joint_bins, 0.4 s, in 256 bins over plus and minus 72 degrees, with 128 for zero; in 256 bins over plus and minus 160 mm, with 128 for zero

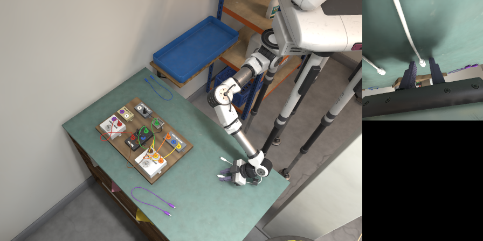R joints -37 93 -118 95 -115 99 -31, 483 469 16, 69 -15 -71, 22 97 1, 29. Torso joints 686. Base. Camera 741 1018 1385, -5 -54 -84, -100 5 2

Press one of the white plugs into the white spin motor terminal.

128 128 128 128 128 128 128 1 128 128 128 128
